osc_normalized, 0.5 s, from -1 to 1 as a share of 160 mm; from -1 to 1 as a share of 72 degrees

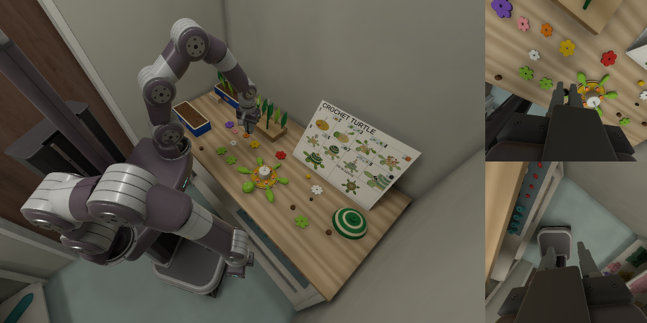R 414 -125 123, 1 0 -100, 18 -98 0, 44. L 295 429 177, 2 6 -100, 98 -21 1, 13. Base. Camera 500 -265 876, -21 58 -79, 96 28 -4

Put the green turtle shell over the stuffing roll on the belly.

[0.003, 0.000, -0.001, 0.000, 0.000, 0.000, 0.07, 0.003, -0.001, -0.001, 0.000, 0.000, 0.000, 1.00, 0.247, -0.173, 0.196]
